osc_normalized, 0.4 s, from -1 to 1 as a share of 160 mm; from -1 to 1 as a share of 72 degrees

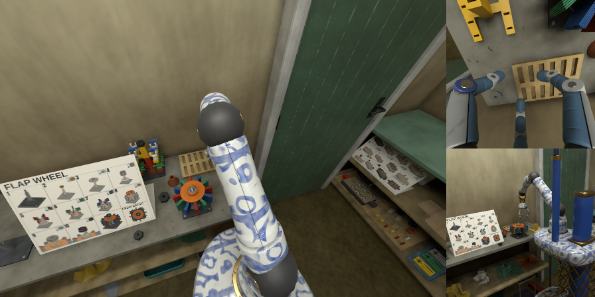R 566 -15 132, 1 2 -100, 63 78 2, 63, tips 0 -40 147, 34 20 147, -34 20 146. Base. Camera 18 127 747, 67 -21 -72, -30 -96 0

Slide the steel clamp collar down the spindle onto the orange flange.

[0.465, -0.478, -0.217, 0.005, -0.003, -0.409, 0.11, 0.000, 0.000, 0.000, 0.000, 0.000, 0.000, 0.000, 0.000, 0.000, 0.000, 0.000, 0.000]
